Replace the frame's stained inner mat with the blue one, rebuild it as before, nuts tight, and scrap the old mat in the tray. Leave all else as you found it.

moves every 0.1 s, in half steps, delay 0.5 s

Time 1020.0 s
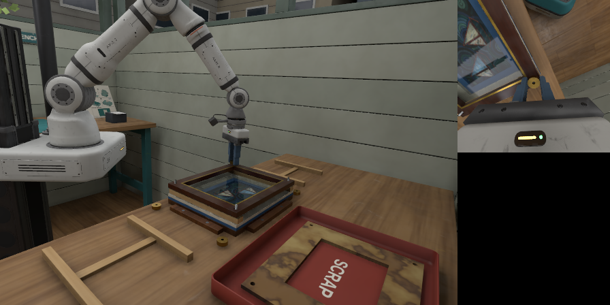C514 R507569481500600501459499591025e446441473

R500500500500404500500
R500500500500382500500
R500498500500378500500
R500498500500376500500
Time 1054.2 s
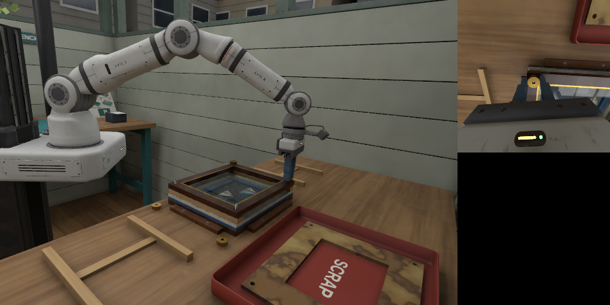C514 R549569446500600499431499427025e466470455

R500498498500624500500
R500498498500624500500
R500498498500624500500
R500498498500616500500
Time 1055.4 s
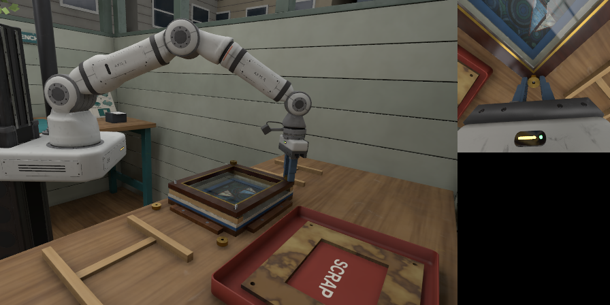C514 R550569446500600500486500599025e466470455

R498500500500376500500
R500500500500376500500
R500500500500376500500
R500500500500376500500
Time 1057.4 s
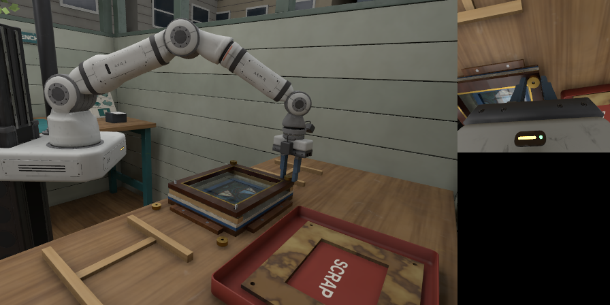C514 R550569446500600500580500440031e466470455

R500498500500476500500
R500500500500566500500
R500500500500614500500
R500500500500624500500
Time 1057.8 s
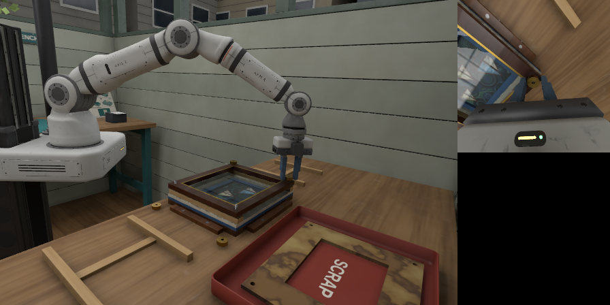C514 R550569446500600500597500525031e466470455

R500500500500624500500
R500500500500624500500
R500500500500624498500
R502500500500624498500
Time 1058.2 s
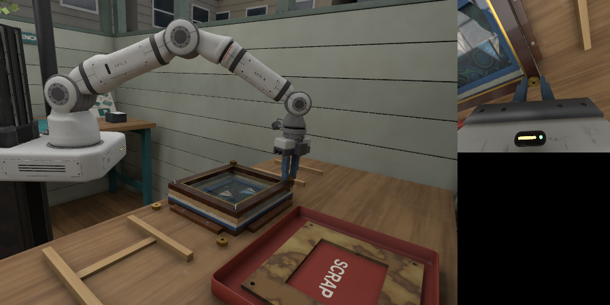C514 R549569446500600500589500545025e466470455

R502500500500624500500
R502500500500624500500
R502500500500624498500
R502500500500624498500
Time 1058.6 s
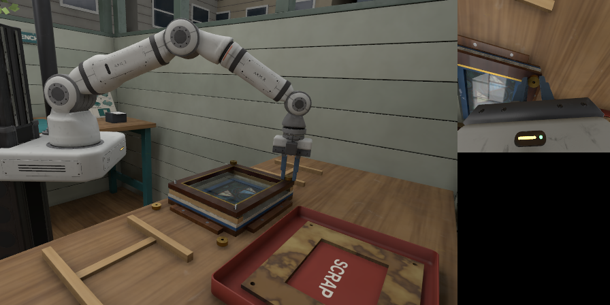C514 R549569446500600500591500458024e466470455

R502500500500624498500
R502500498500624498500
R502500498502622498500
R502500498502622498500
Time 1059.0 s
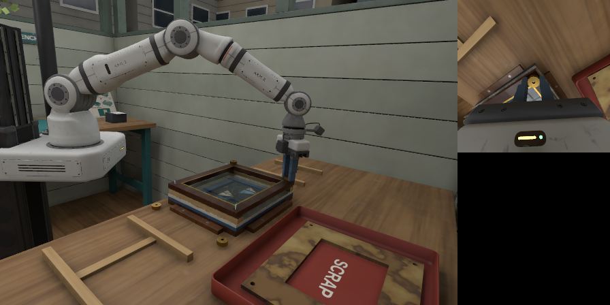C514 R549569446499600500513500401024e466470455

R502500498500624500500
R500500498500624500500
R500500498500624500500
R500500498500624500500
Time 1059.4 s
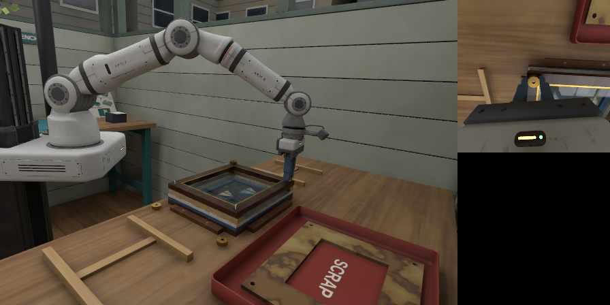C514 R549569446500600499439499421024e466470455

R500500498500624500500
R500500498500624500500
R500500498500624500500
R498500498500616500500
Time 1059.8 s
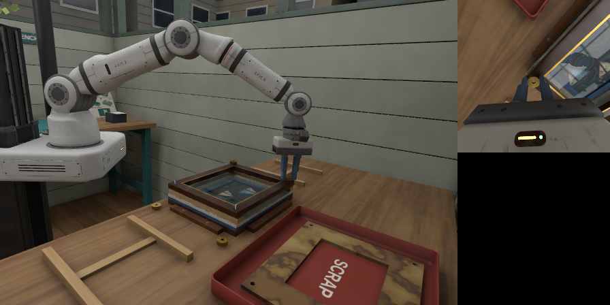C514 R549569446499600500400499508024e466470455

R498500498500574500500
R498500500500528500500
hold
hold
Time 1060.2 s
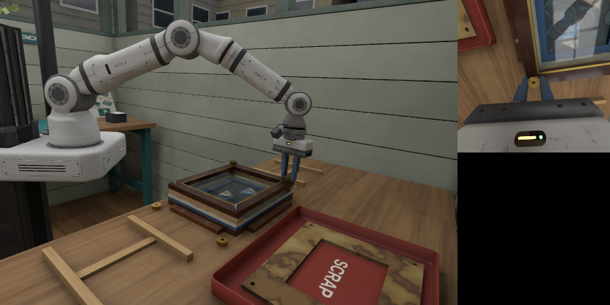C514 R550569446500600500436500576024e466470455

R498500500500450500510
R498500500500400500508
R498500500500378500500
R500500498500376500500
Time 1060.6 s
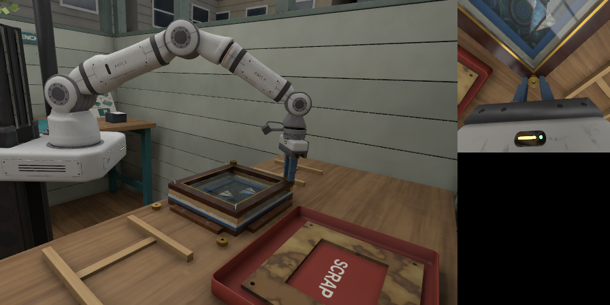C514 R550569446500600500486500599024e466470455

R500498500500376500500
R500498500500376500500
R500498500500376500500
R500500500500376500500
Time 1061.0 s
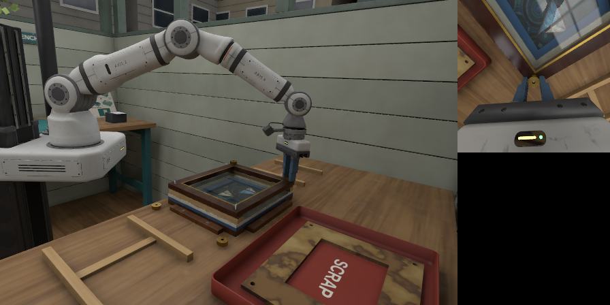C514 R549569446500600500444500583030e466470455

R500500500500376500500
R500500500500376500500
R500498500500376500500
R498500500500376500500
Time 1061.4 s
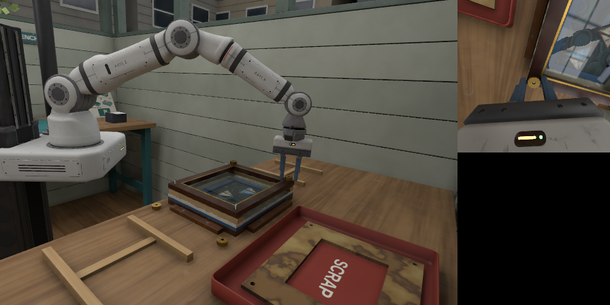C514 R549569446500600500400500508032e466470455

R498500500500376500500
R500500500500378500500
R500498500498378500500
R500498500498376500500
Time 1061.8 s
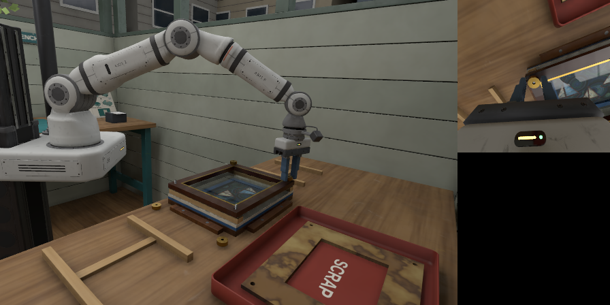C514 R550569446500600500432500427032e466470455

R500498500500376500500
R500500500500376500500
R500500500500376500500
R500500502500376500500
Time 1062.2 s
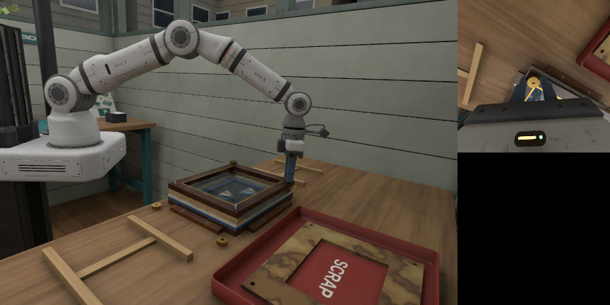C514 R549569446500600500503500400032e466470455

R500500500500378500500
R498500500500378500500
R498498500500376500500
R500498500500376498500
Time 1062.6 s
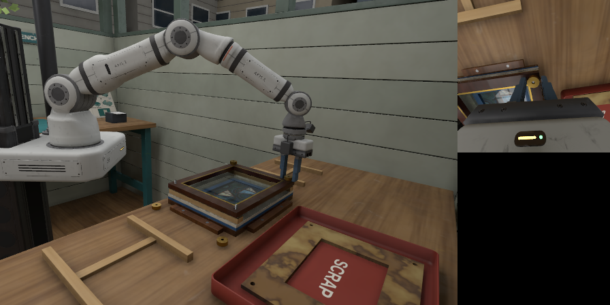C514 R549569446500600500586500449032e466470455

R500500500500376498500
R500500500500384500500
R500498500498426500500
R500500500500472500500
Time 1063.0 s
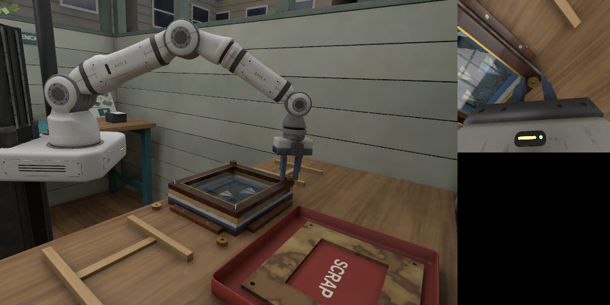C514 R550569446500600500597500525032e466470455

R498500500500496500500
hold
R500498500500500500468
hold
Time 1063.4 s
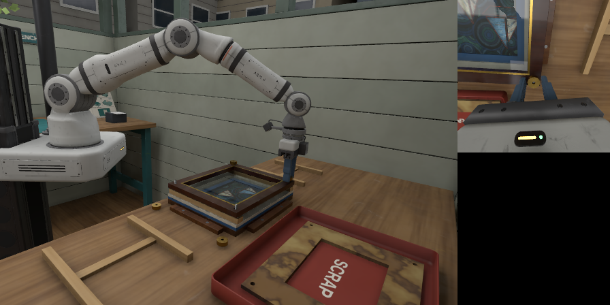C514 R549569446500600500543500590032e466470455

hold
hold
hold
hold
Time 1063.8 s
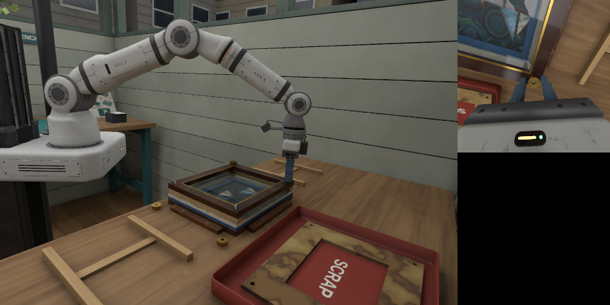C514 R549569446500600500531500595032e466470455

R500500500500508500500
R500500500500548500500
R500500500500590500500
R500500500500610500500
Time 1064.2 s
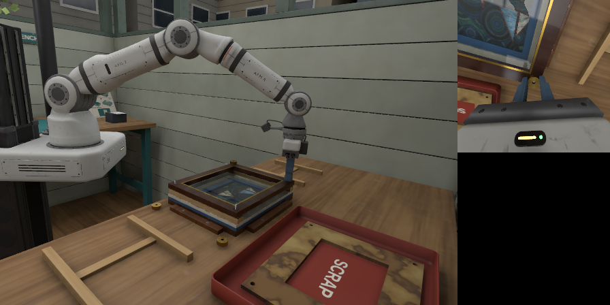C514 R549569446500600500531500595023e466470455

R500500500500614500500
R500500500500616500500
R500500500500616500500
R500500500500616500500
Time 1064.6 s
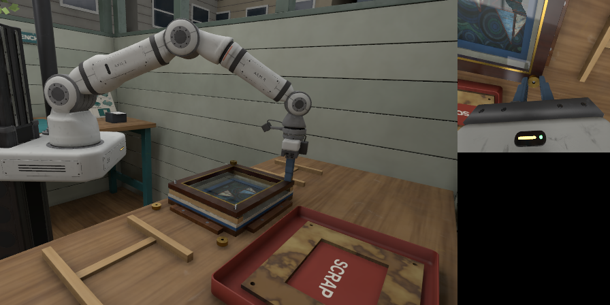C514 R549569446500600500544500590023e466470455

R500500500500616500500
R500500500500614500500
R500500500500614500500
R500500500500616498500
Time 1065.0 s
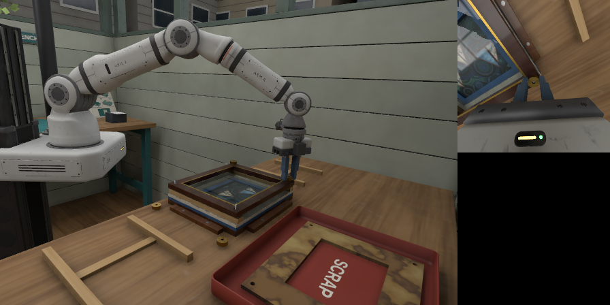C514 R549569446500600500595500530023e466470455

R500500500500616498500
R500500500500616498500
R500500500500616500500
R500500500500616500500
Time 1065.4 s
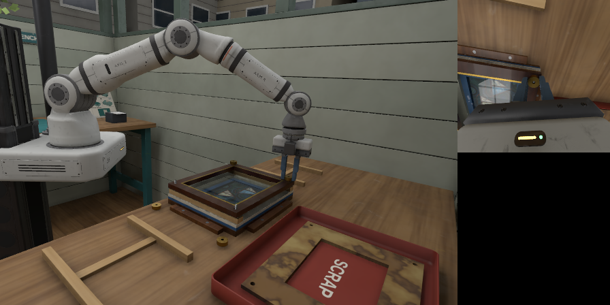C514 R549569446500600500581500441023e466470455

R500500500500616498500
R500500500500616498500
R500500500502612500500
R500500498502592500500
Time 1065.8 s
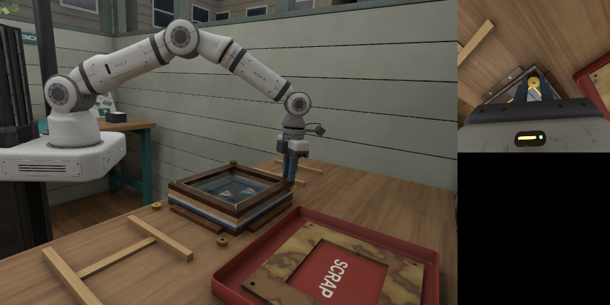C514 R549569446500600500510500400023e466470455

R500500498500570500500
R500500498500560498500
R500500498500558498500
R500500498500558500500
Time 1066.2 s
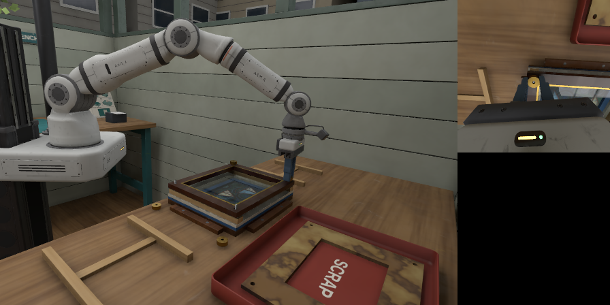C514 R549569446500600499440499420023e466470455

R500500498500558500500
R500500498500558500500
R500500498500558498500
R500500498500558498500
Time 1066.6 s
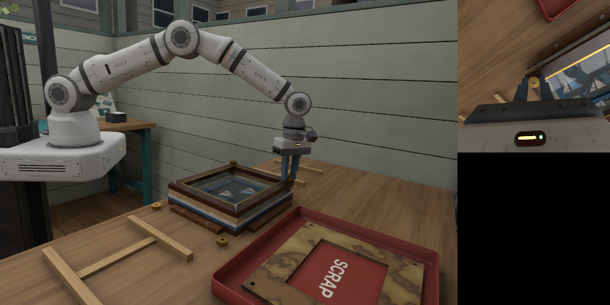C514 R549569446500600500406500465023e466470455

R500500498500556500500
R500500500500544500500
R500500500500498500500
hold
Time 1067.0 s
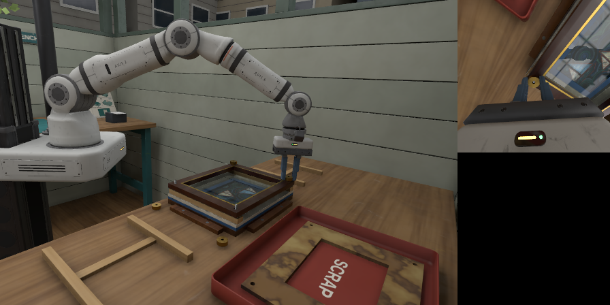C514 R549569446499600500401499511023e466470455

hold
hold
hold
R500500500500498500513
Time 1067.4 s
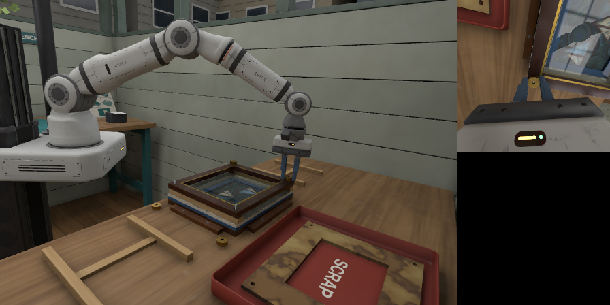C514 R549569446500600500409500541023e466470455

hold
hold
R500498500500498500500
hold
hold
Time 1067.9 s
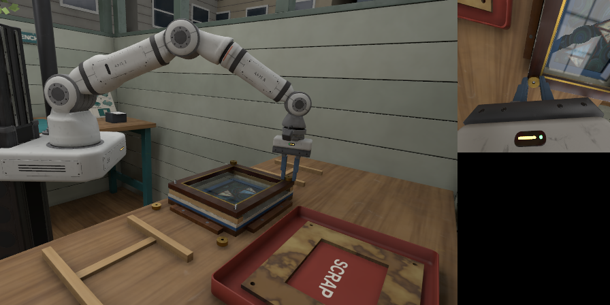C514 R549569446500600500406500535023e466470455

R498476498500498500500
R494454494500492500500
R483450481500474500500
R473464466500454500503
R458480445500428500500
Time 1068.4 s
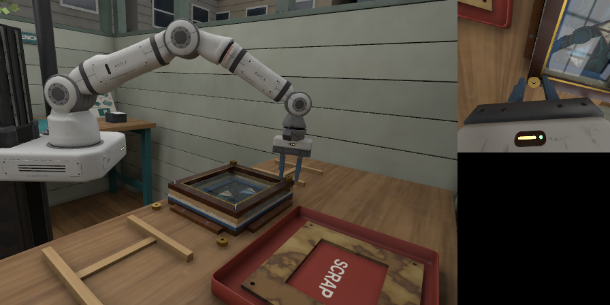C514 R550569446500600500406500534036e466470455

R445490429500408500500
R438498419500396500500
R438500419500390500500
R436500419498390502500
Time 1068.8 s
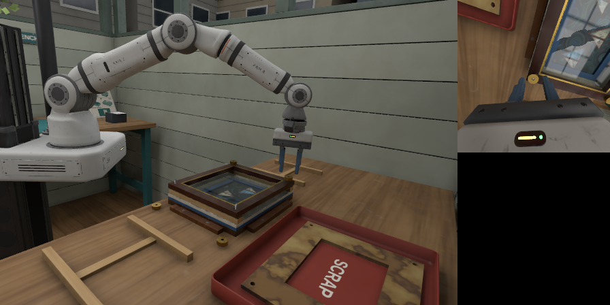C514 R548562444500600500403500526036e464466454

R436498419498390500500
R436498419500390500500
R436500417500390502500
R438500417498390502500
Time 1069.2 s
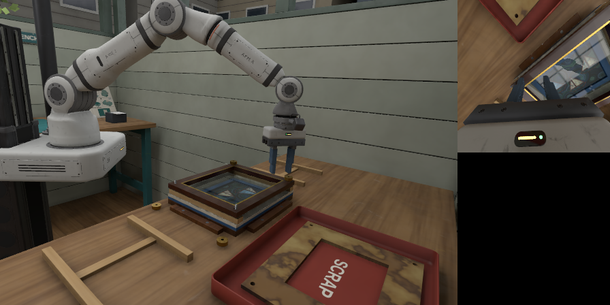C514 R536559428500600500410500456039e456455445

R438500419498390500500
R436498419500390500500
R438500419500390502500
R442504425498398502500
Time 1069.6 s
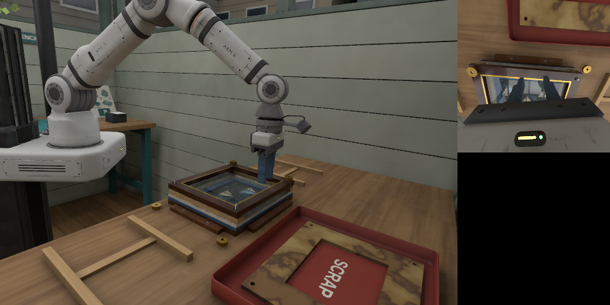C514 R523559411500600500468501405039e448450437

R449508436498412500500
R462526453500436500500
R478548470500458500500
R491560487500480500500
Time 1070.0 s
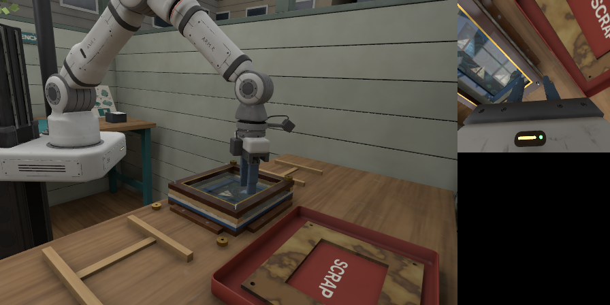C514 R511559396500600500536500407039e443447430

R496554496
R498532500
R500512500
hold
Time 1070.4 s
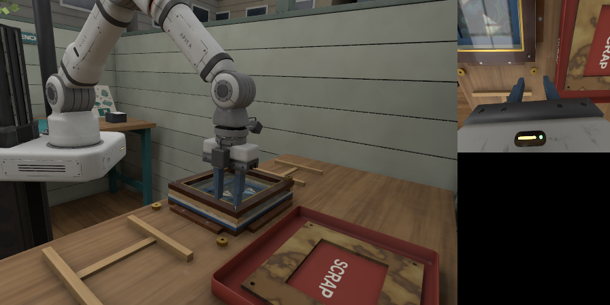C514 R500562383500600500584500446039e439447423

hold
R500522500
R500546500
R500552500
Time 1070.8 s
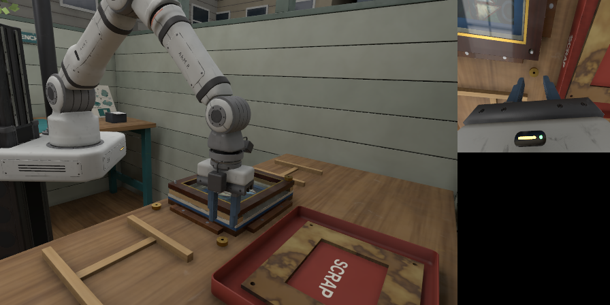C514 R499572381500600501589500454039e442452420

R502542500498500500500
R500532500
R500528500
R500516500
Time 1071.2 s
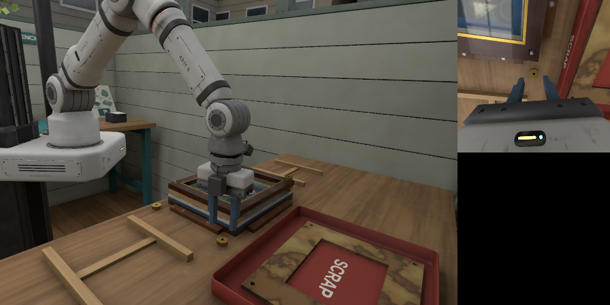C514 R499575381500600500589500454039e442453419

hold
R500498500
R498500500500500500461
hold
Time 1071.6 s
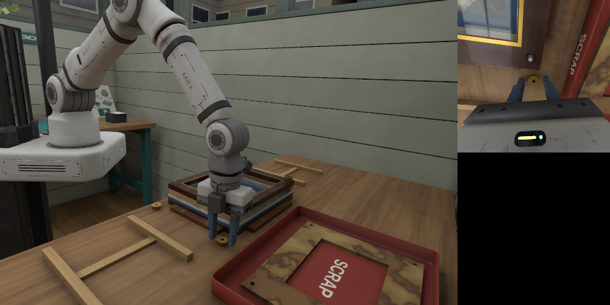C514 R499584381500600500589500454039e446458417

hold
hold
hold
hold
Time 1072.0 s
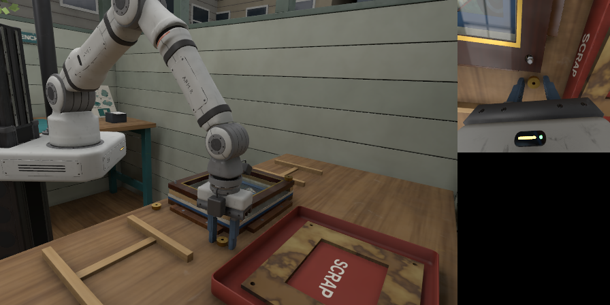C514 R499585381500600500589500454039e446459417

hold
hold
R500468500
R500434500
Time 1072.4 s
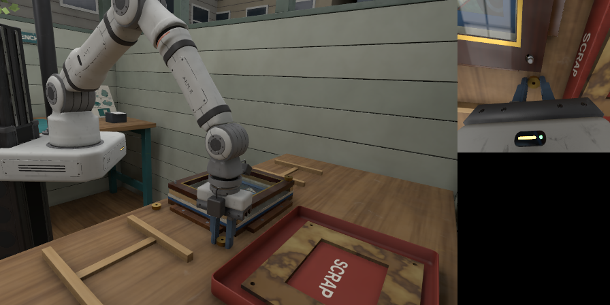C514 R499586381500600500589500454025e446459417

R500408500500498500500
R500406504500492502500
R503430510500472502500
R506462521500448500500
R511488533500418500500
R515496543500396500500
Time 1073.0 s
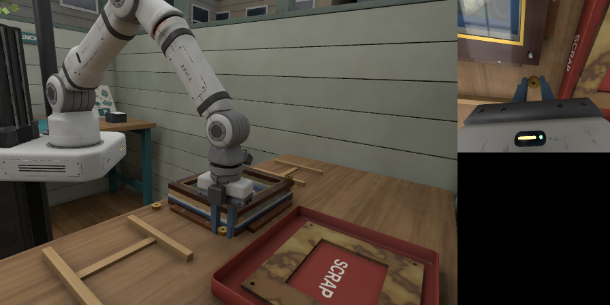C514 R499574381500600499589499454025e442453420

R516498549500384500500
R514500547500386500500
R513500537500406500500
R510500527500430500500
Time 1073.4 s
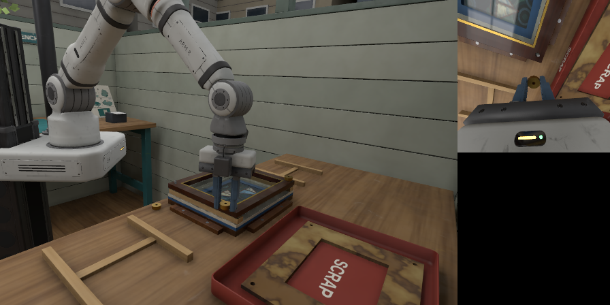C514 R500564384500600499598500479025e440447423

R505500514500462500500
hold
R500500500502498500500
hold
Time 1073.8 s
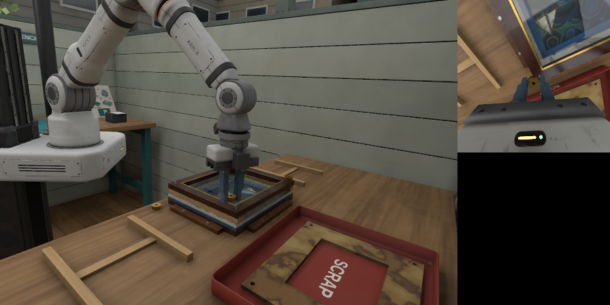C514 R504564394500600499579500562025e441446429

R500498500500500500500
R500498500
R502500496
R504504494
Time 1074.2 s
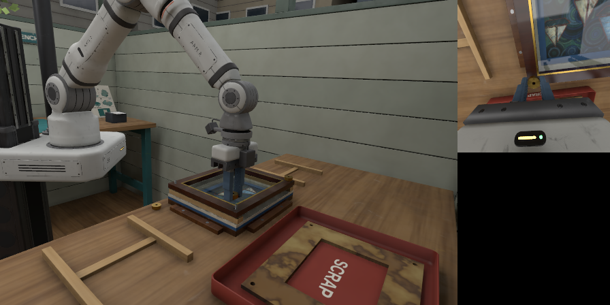C514 R504564396500600500567500575025e442446430

R507506492
R509504493
R509504491
R505506492
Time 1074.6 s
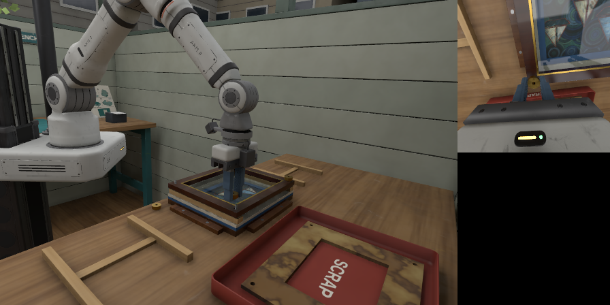C514 R505564396500600500567500575025e442446430

R502508496
R500508500
R500508500
R500510500
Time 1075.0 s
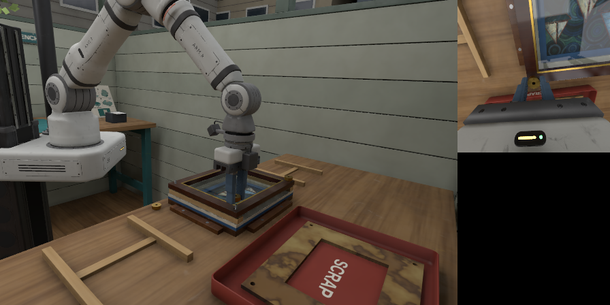C514 R506565395500600500567500575025e443447429

R500512500
R500510500
hold
R500500500
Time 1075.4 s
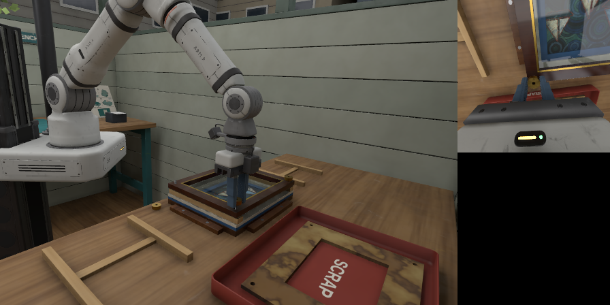C514 R507567394500600500567500575025e444449428

hold
hold
hold
hold
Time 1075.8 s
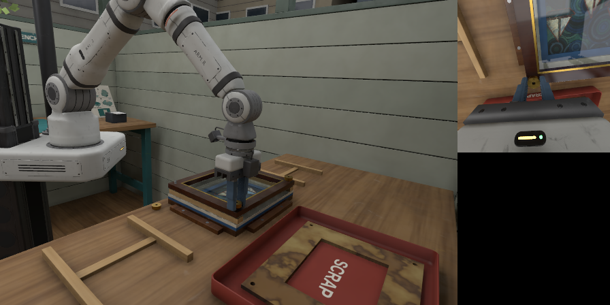C514 R507569394500600500567500575025e444450427

hold
R500500500500546500500
R500500500500592500500
R500500500500612500500
R500500500500614500500
R500500500500614500500
R500500500500614500500
R500500500500614500500
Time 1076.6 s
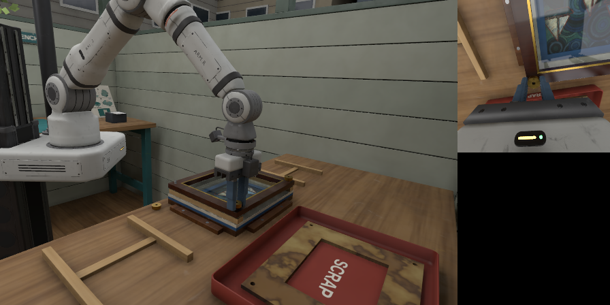C514 R507569394500600500575500566025e444450427

R500500500500614500500
R500500500500614498500
R500500500500614498500
R500500500502614500500
